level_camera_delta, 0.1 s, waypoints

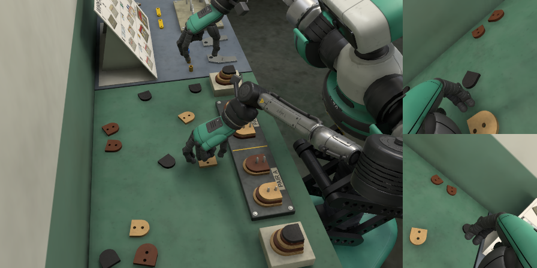R -10 594 906, 0 100 1, -98 0 -18, 62, tips 15 8 125, 24 85 126, 7 86 126, -10 40 66, -21 39 59. L 3 735 651, -2 100 -1, 98 2 17, 58, tips 15 -11 124, 23 -83 125, 6 -83 126, -10 -40 66, -21 -39 60. Camera 1624, -1 71 70, 100 1 0

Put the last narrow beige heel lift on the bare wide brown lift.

R500500500500500500501t500499500i500500500m500500500r500500500l500500499 L501509500501499499490t500495501i500504500m500504500r500500500l500500500
